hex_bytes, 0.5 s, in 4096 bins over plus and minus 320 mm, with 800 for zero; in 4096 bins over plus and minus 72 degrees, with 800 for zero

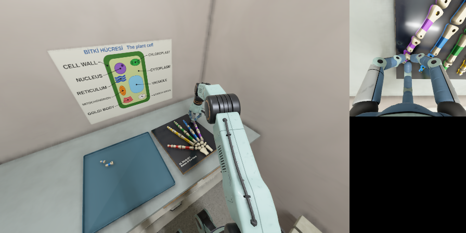R 138 601 689, -10 99 2, -98 -9 -19, 10, tips 0 -14 146, 12 8 146, -10 6 145. Base. Camera 646, 0 64 77, 100 0 0

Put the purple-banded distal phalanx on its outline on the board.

8077FC8328007FC802FFF8007FB809800800800800800800800800800
